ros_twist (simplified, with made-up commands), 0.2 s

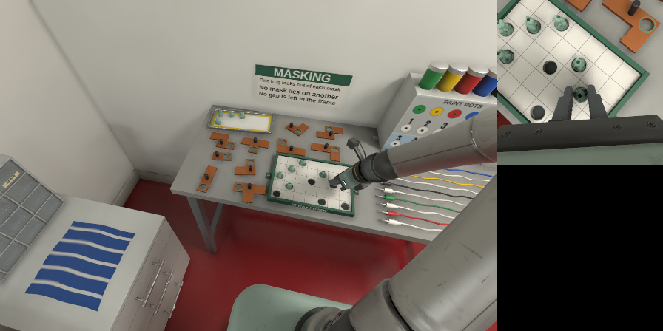R 509 -19 47, 33 33 -88, 71 -70 0, 21. Camera 6 166 703, 60 13 -79, 22 -98 0

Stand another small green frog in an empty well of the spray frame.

twist: {linear: {x: 0.003, y: 0.001, z: -0.044}, angular: {x: 0.00, y: 0.00, z: 0.00}}
gripper: {position: 0.015}
